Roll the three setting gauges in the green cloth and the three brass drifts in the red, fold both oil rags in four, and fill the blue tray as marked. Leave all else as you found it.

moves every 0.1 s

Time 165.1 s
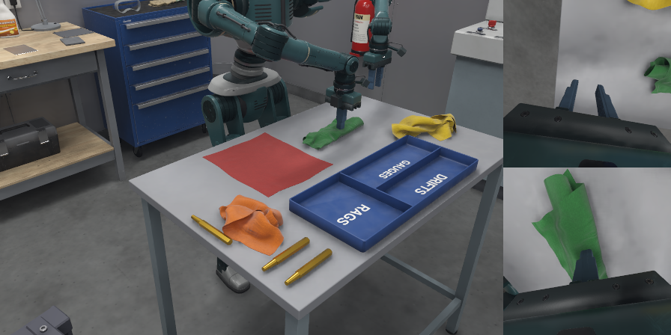C529 R568660600500600500567500426000e508579566 L607646660500600500426500433033e618570731

R507501493
R506501493
R506501493
R506502494
R506501493
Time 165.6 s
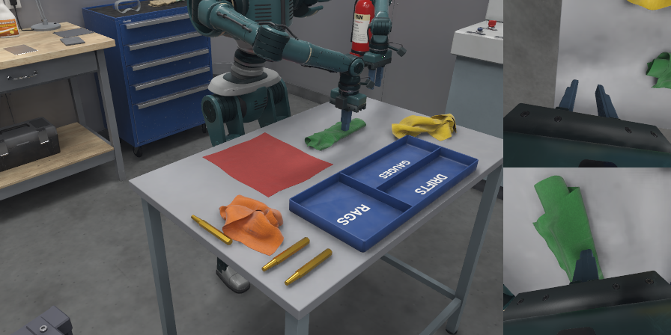C529 R572661597500600500567500426000e509580566 L607646660500600500426500433033e618570731

R505501495
R503501497
hold
hold
hold
hold
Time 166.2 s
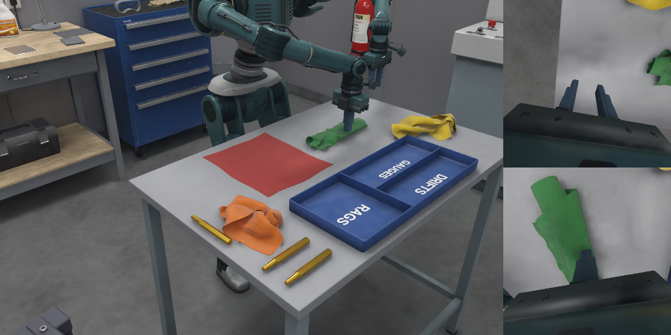C529 R573661595500600500567500426000e510580567 L607646660500600500426500433033e618570731

hold
L500500499500502500500
R500499500500500499510 L500500497500504500504
R499497500500500499507 L500501494500507500500
R499495499499500500510 L499502492500511500503
R498493499 L498502490500514500500
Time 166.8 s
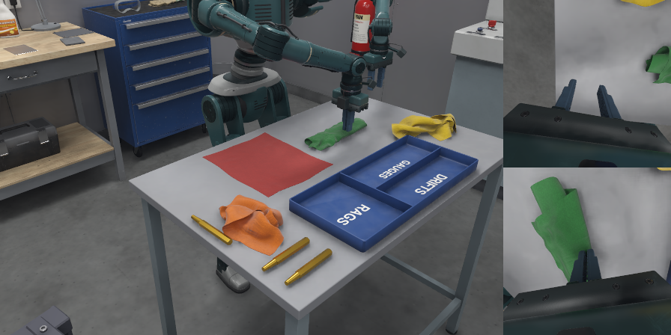C529 R573660595500600500567500426006e509579566 L606647658500600500419500441040e619570729

R497492498500500500508 L498502489500516500504
R496493497 L498501489500517500500
R496494497500500500506 L497501488500517500503
R495495497 L497502488500517500500
R495496497500500500506 L496502489500517500504
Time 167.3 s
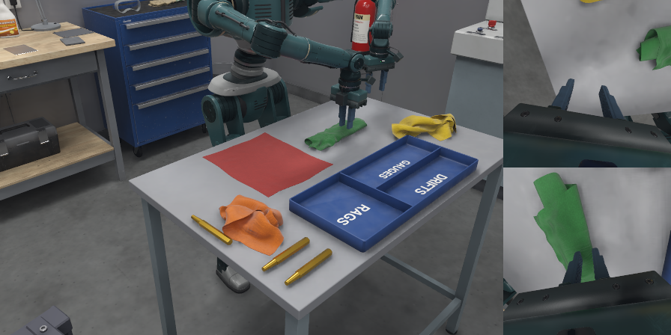C529 R571656594500600499567499426020e507577564 L605648652500600500406500467047e621571722

R493497496 L496502489500517500500
R492497495500500500506 L495502489500517500503
R491497493 L495502489500517500500
R490498492500500500506 L495502489500516500504
R489498492 L495502488500516499500e502499484
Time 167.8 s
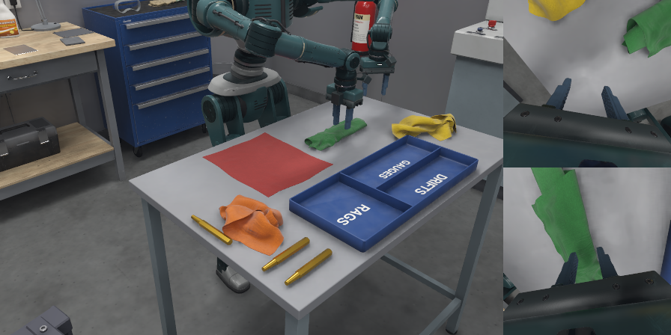C529 R567655591500600499567499426038e503576561 L603649646500600500400500497058e622572715

R488498492500500500506 L494502488500517499503e502498483
R488498492 L493502487500517500500e502498484
R488499491500500500506 L492502487500517500504
R488499491 L492502486499517500500
R487500491500500500509 L491503486500517500505
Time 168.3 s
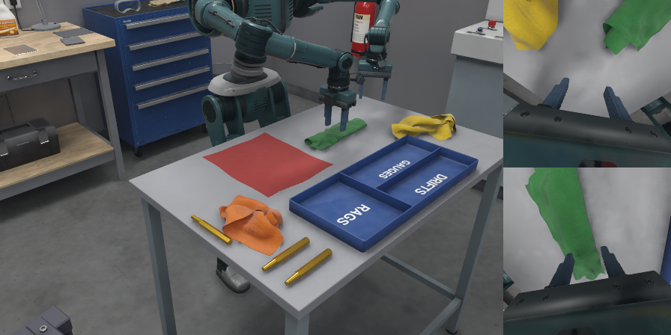C529 R560654586501600499567499426051e496574557 L600650639500600500404500528065e623571707

R486500491 L490503483500516500500
R486500489500500500510 L487503480500516500505
R484500489 L485503478500517500500
R483500488500500500509 L483503477500517500505
R484500488 L483504476500517500500
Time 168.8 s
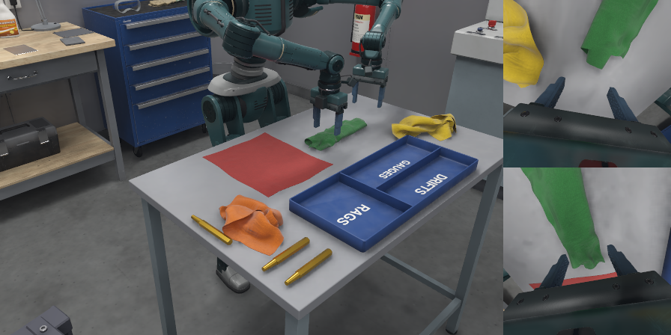C529 R553654581501600499567499426077e488573553 L593652629500600500417500555080e623573694

R485500490500500501508 L483505477500516500505
R489500492 L485506481500515500500
R492501495500500500503 L487507486499514500500
R496503497 L490507490
R497505498 L492507493500503500500e496500487
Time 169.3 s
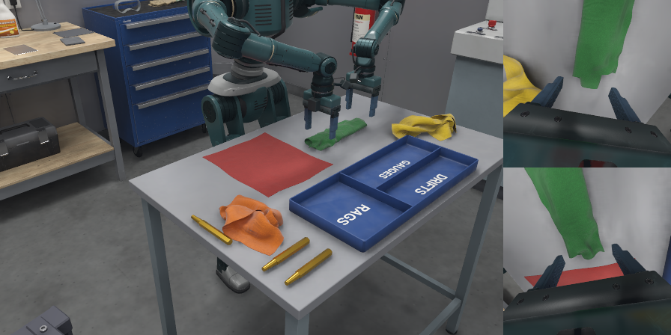C529 R547654577501600499567499426088e483573551 L586655620500600500433500574085e621575682

R499506499 L495507495e497501491
R500506499 L497506497500500500503
R500505500 L498504498
L498502499
R500501500
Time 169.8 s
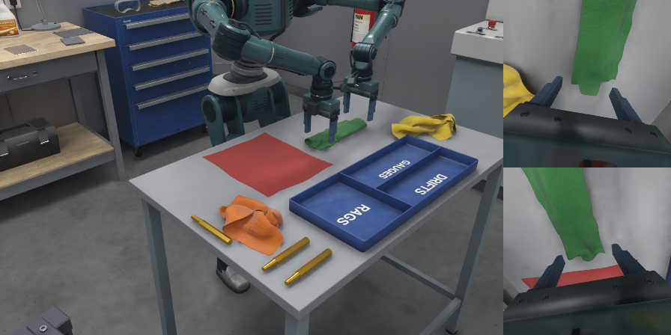C529 R547657577501600499567499426088e483574552 L584657618500600500433500574088e619576679

hold
hold
hold
R499501501 L500502500
R499503501 L500504500
R499507501 L500508501
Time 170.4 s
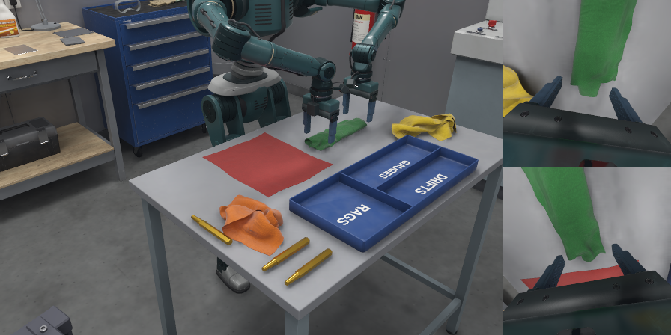C529 R547657577501600499567499426088e483575552 L584658618500600500433500574088e619577679

R499510501 L501510501
R498512502501500501500 L501512501
R498512503 L501512500
R499510502 L500511500
R499508501 L500509500499500499497
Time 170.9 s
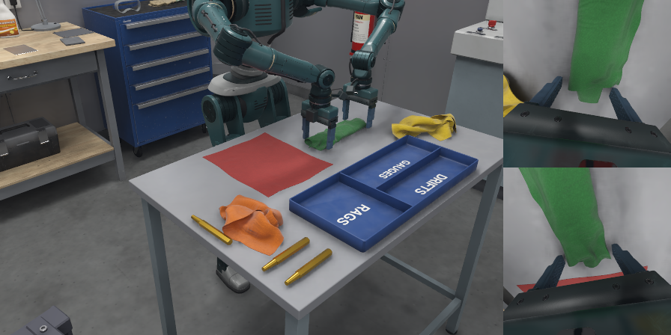C529 R546663578500600500567500426088e483578552 L584664619500600500433500574088e619580679

R499505501 L500506500
R499503501 L500503501500500500500
hold
L500501500
hold
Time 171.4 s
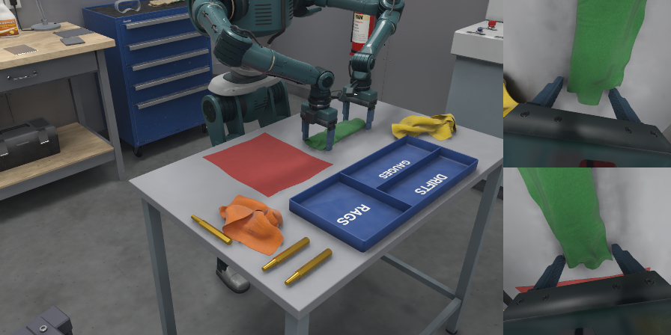C529 R546664578500600500567500426088e483579552 L584666619500600500433500574085e619581679

L500500500
hold
hold
R501500500500500500492 L500499499500500500491
R502500500500500500482 L500499499500500500482
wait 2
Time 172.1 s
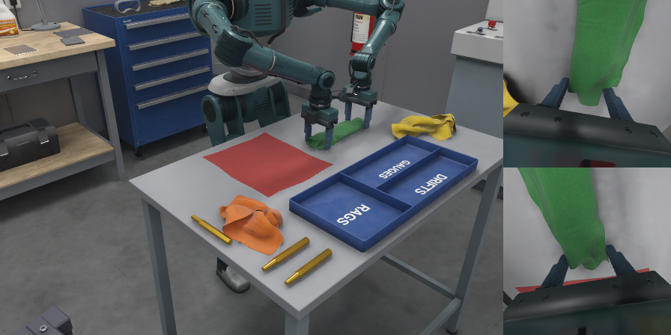C529 R546664578500600500567500426070e484579552 L584665618500600500433500574067e619581678

hold
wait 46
R500500500500500500490 L500500499500500500490
hold
L499500499
hold
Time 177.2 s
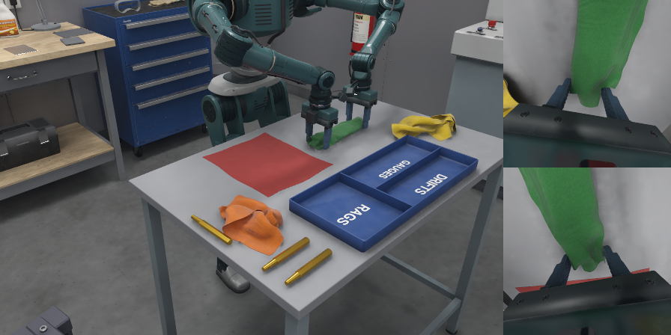C529 R546664578500600500567500426060e484579552 L584665618500600500433500574057e618581678

R500500500500500500490 L500500500500500500490
L500500500
R501500500
hold
hold
R500500501500500500490 L500500500500500500490
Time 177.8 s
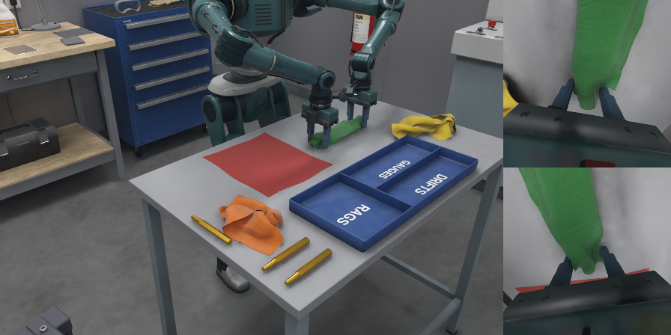C529 R546664578500600500567500426050e484579553 L584665618500600500433500574047e618581678

hold
hold
hold
R500500500500500500490 L500500499500500500491
hold
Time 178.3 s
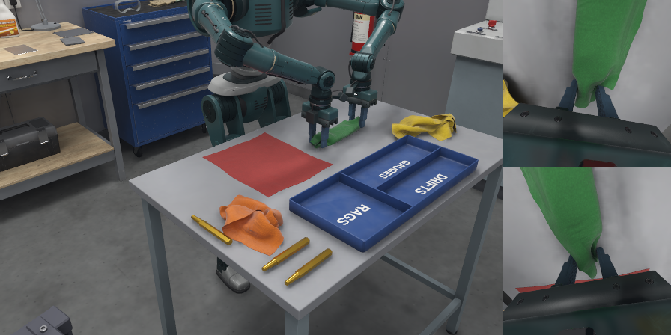C529 R546664578500600500567500426032e484579553 L584665618500600500433500574029e618581678

hold
hold
R500500500500500500490 L499500500500500500490
hold
R501500500
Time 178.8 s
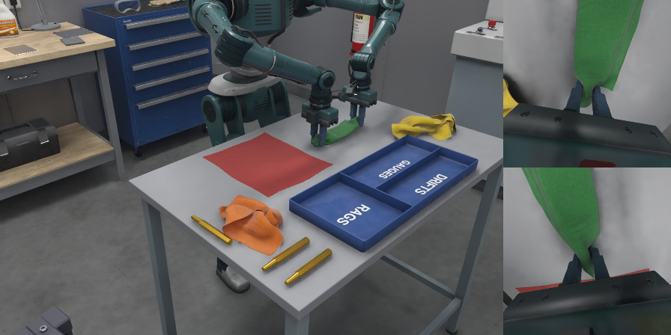C529 R546664578500600500567500426020e484579553 L584665618500600500433500574019e618581678

hold
hold
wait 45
R500501500500500500490 L500501499500500500491
hold
R500500501
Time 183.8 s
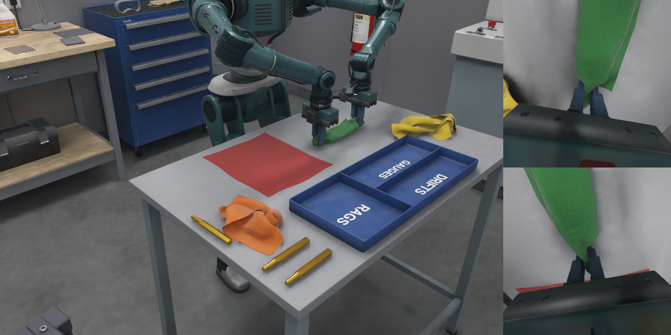C529 R547664578500600500567500426011e484579553 L584665618500600500433500574011e618581678

R500500501500500500497
hold
R500500500500500500504
R500500499500500500495 L500500500500500500494
L500500500500500500494
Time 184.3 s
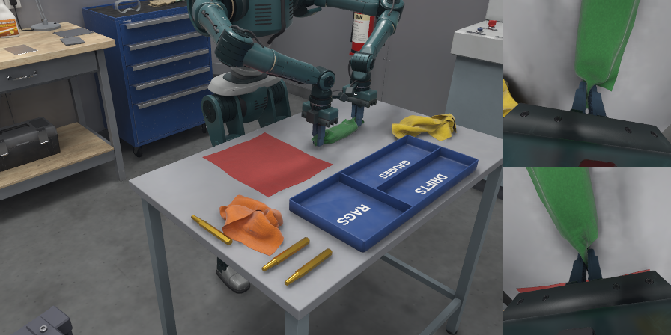C529 R547664579500600500567500426004e484579553 L584665618500600500433500574006e618581678

hold
R500500500
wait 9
R500499500 L501499500
R500497499 L501497500
R500495499 L500496500
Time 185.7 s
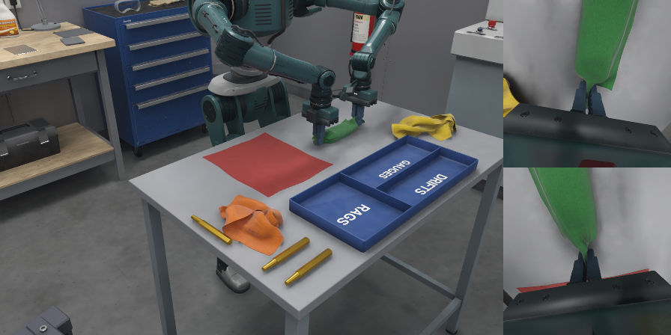C529 R547664579500600500567500426004e484579553 L584664618500600500433500574006e618580678

R500493499 L500494500
R500492500 L500492500
R500490499499500500500 L501490500500500500490
R500490499 L501490499
R500489498 L501489498
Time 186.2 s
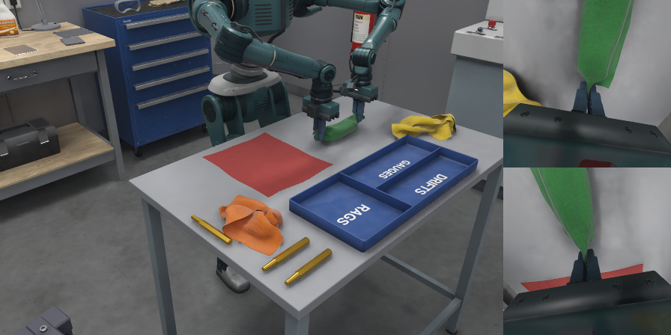C529 R547659579500600499567500426004e484576552 L584661617500600500433500574004e619579678

R500489497e500491499 L501488497
R501489496 L502488496
R501490497 L502489496
R501491497 L502491496
R501492497 L502492497
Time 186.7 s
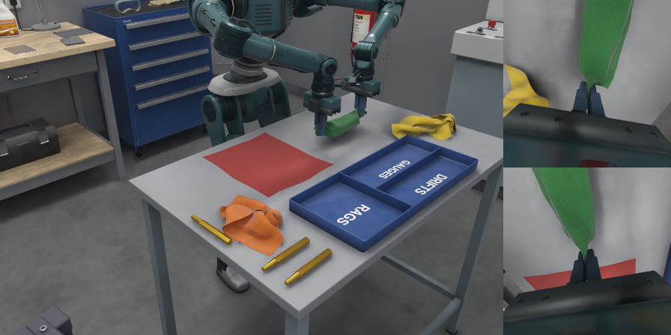C529 R548654577500600499567500426004e483573552 L585655615500600500433500574004e619576678

R501495498 L502495498
R500496499 L501496499
hold
hold
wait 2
R500498499 L501498499
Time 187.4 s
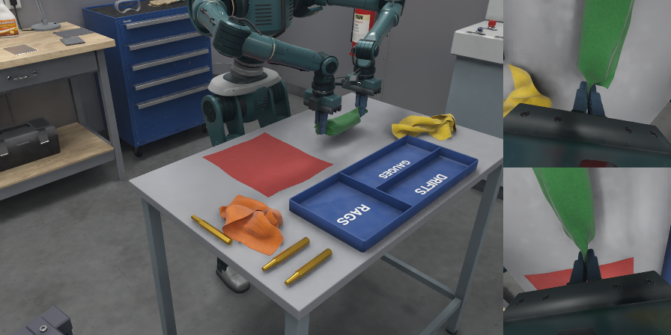C529 R548653576500600499567500426004e483572551 L585654615500600500433500574004e619575678

R501495497 L501495498
R503491494499500499500 L503490495499500499500
R504488491 L505487491
R505486488499500499500 L507485487499500498500
R507485485499500498500 L507486485498500498500
